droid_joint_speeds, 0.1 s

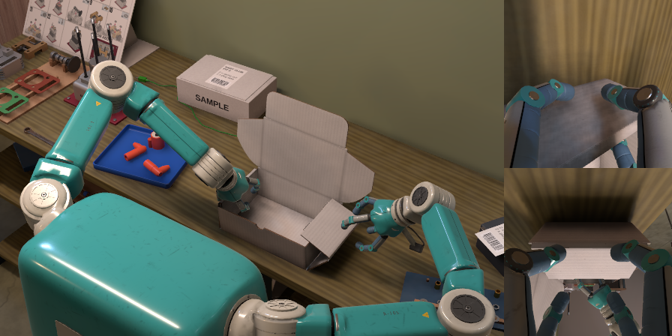R joints 68 72 -55 98 126 -66 -102, 485 -215 118, 0 70 -71, -71 50 50, 60, tips 0 -36 123, 37 0 123, 0 37 123, -37 0 123. L joints 109 43 -104 117 60 -68 -28, 499 108 48, 57 4 -82, 57 70 43, 39, tips 0 26 123, 26 0 123, 0 -26 123, -27 0 123. Torso joints 327. Base. Camera -624 -695 1296, 63 43 -64, 56 -83 -1

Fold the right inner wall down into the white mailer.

[-0.17, 0.00, 0.09, 0.00, 0.12, 0.11, -0.16, 0.52, 0.000, 0.000, 0.000, 0.000, 0.000, 0.000, 0.000, 0.000, 0.000, 0.000, 0.000, 0.000, 0.00, -0.01, 0.00, 0.00, 0.00, 0.00, 0.00, 0.75, 0.000, -0.051, 0.000, -0.057, 0.000, -0.003, 0.000, 0.064, -0.001, 0.049, 0.000, -0.004, 0.000, 0.000, 0.000, 0.00]
